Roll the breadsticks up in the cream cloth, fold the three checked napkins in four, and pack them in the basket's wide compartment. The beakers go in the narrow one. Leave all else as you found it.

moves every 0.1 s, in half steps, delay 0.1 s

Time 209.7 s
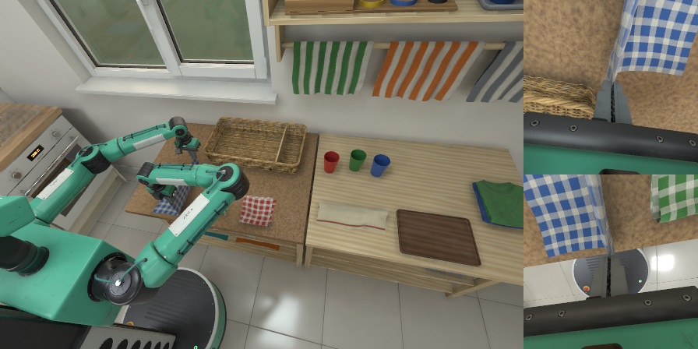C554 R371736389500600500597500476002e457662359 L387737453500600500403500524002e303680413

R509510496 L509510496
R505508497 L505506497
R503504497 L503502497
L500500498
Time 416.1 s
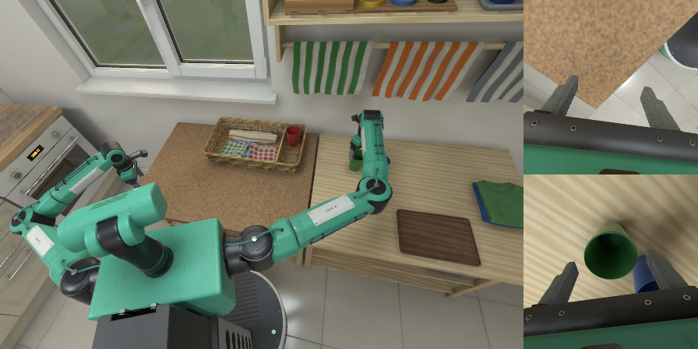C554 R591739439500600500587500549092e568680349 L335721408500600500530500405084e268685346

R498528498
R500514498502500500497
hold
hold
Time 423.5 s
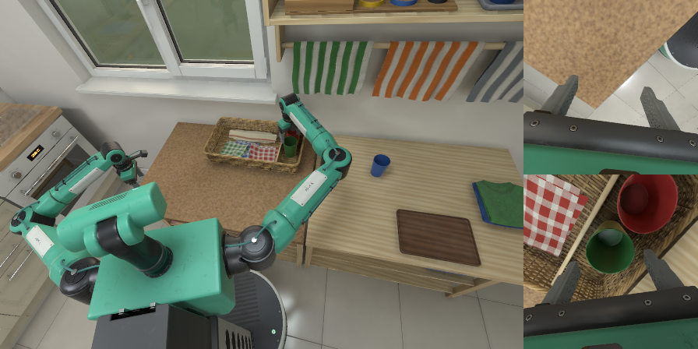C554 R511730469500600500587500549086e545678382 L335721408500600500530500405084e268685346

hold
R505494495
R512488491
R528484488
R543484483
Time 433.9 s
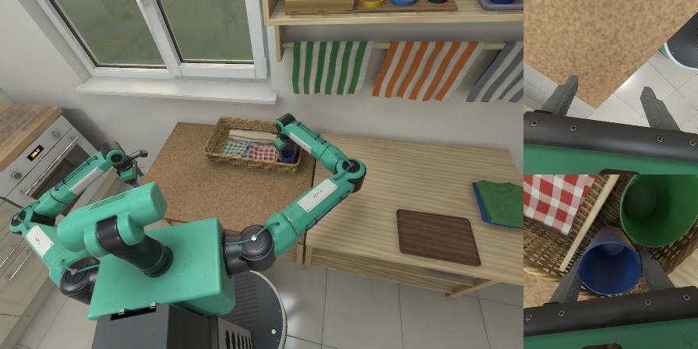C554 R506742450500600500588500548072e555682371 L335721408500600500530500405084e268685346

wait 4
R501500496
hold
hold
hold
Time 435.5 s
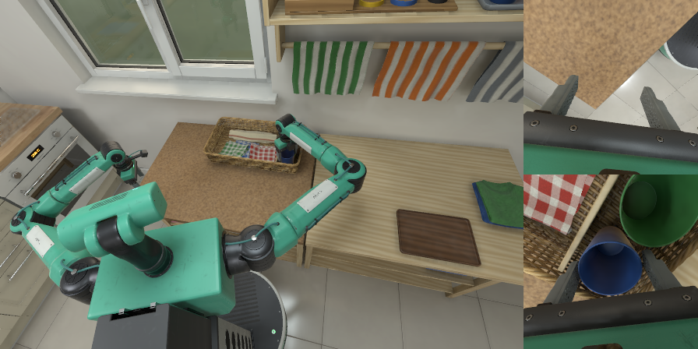C554 R506743449500600500588500548082e555682370 L335721408500600500530500405084e268685346

R500486498
R500464498500500500503
R500450498500500500504
R500446498
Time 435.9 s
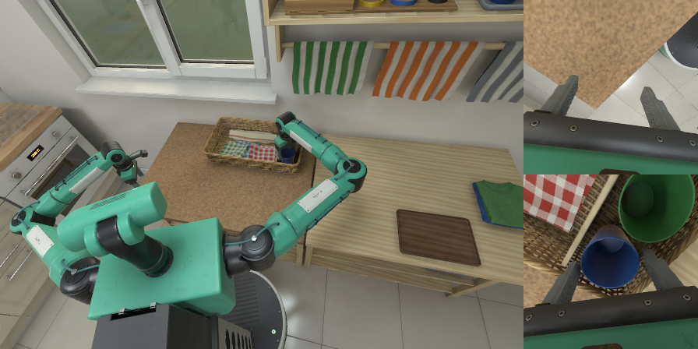C554 R506736449500600500588500548086e556680370 L335721408500600500530500405084e268685346

R500452498500502500500e497482503 Le503502503
R498462498502504500500
R488458492502510500503
R475442487504516501500
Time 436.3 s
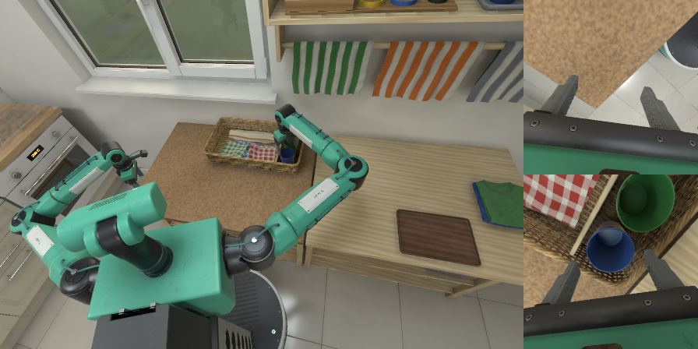C554 R505727449500600501589499545089e556677370 L335721408500600500530500405084e268685346

R459432478506520501505
R444432469506522501500
R433436465506524501505
R428442462506526501500e483472518
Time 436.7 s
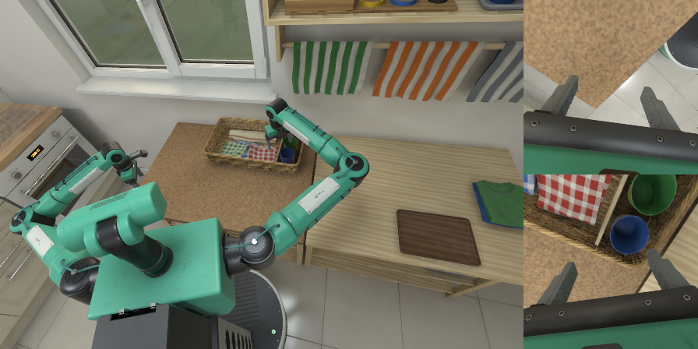C554 R494712443500600506596498529099e555673371 L335721408500600500530500405084e268685346

R424448461506524501506
R424448459506524501500
R424450459504524501505
R424450459505524503500
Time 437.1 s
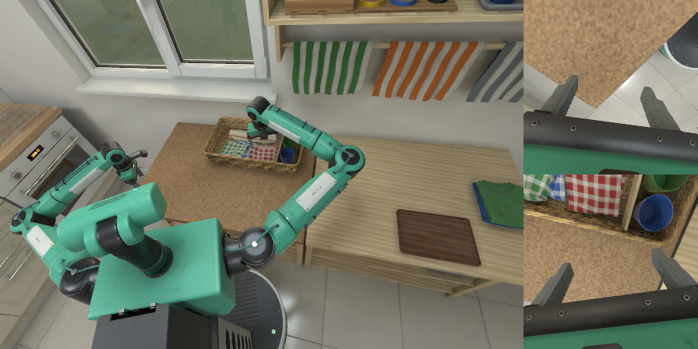C554 R477701435502599511599497510110e550667376 L335721408500600500530500405084e268685346

R426452461507524503500
R435454465506522501500
R449460470504518501500e468468523
R465472479502512502500e477474515
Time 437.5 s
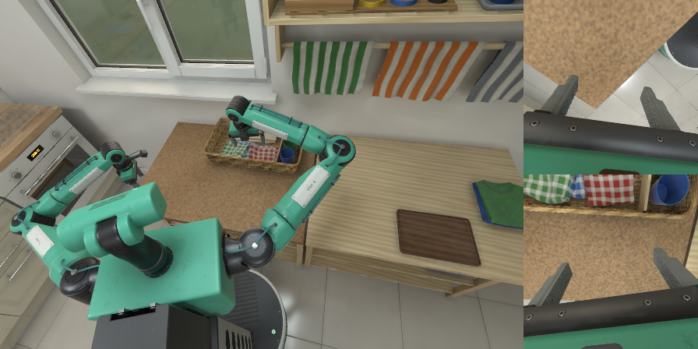C554 R463692427504599515600497493110e543661382 L335721408500600500530500405084e268685346

R483484489e484492512
R495494495500502500500e495500505
hold
hold
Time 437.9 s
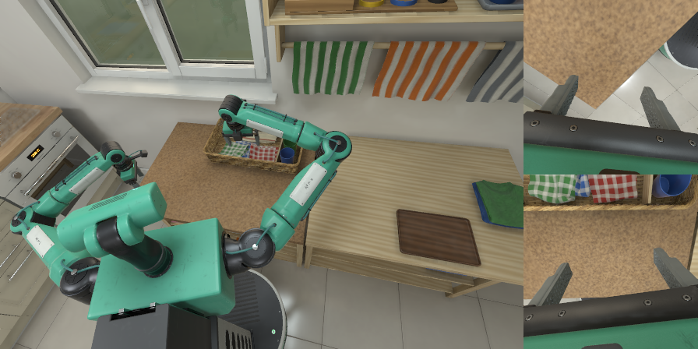C554 R461690426504599516599498490110e541660383 L335721408500600500530500405084e268685346

hold
hold
hold
hold
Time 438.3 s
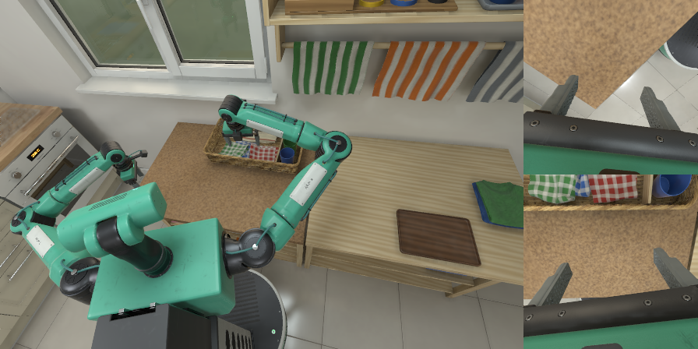C554 R461690426504599515599498490110e541660383 L335721408500600500530500405084e268685346

hold
hold
hold
hold
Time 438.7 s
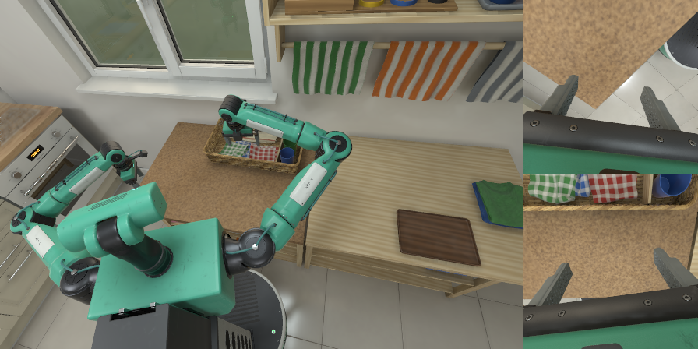C554 R461690426504599515599498490110e541660383 L335721408500600500530500405084e268685346

done
